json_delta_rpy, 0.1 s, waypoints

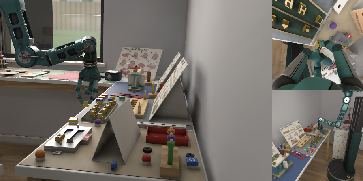R 391 -107 88, -15 -38 -91, -35 -84 41, 26, tips 0 30 107, 13 7 154, -16 9 156. Base. Camera 282 -1251 372, 27 94 -20, 96 -27 4

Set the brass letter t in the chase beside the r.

{"arm": {"position": {"x": -54.8, "y": -121.6, "z": -8.7}, "rotation": {"roll": -0.6, "pitch": 0.1, "yaw": 0.3}, "grip": 0.07, "thumb": {"thumb_x": 0.0, "thumb_y": 0.1, "thumb_z": -0.6}, "index": {"index_x": -13.2, "index_y": -8.0, "index_z": -7.0}, "middle": {"middle_x": 12.6, "middle_y": -7.4, "middle_z": -5.7}}}
